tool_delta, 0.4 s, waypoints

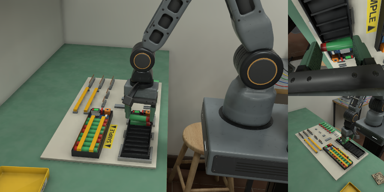R 11 488 842, 0 100 1, -99 0 17, 64. Base. Camera 559, 2 45 89, 100 -5 0

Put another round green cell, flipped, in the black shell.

R506500511500500489490 B500500500
